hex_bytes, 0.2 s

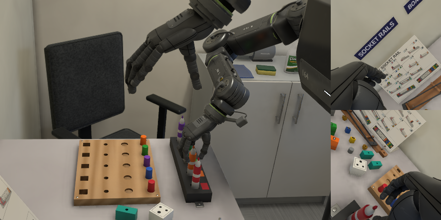R 123 594 952, 0 100 0, -94 0 -35, 28, tips 13 19 105, 20 60 105, 5 60 105, -8 34 56, -18 33 50. L 17 233 577, 0 100 0, 99 0 13, 81, tips 13 10 103, 18 -89 104, 3 -90 105, -11 -90 102, -24 -88 86. Base. Camera 720, 3 43 90, 100 -7 0

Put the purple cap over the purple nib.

65091084F801800831A7F800800800800800800800800800800800800800800800800800800800800800000800800800800800800800800800800800800800800800800800800
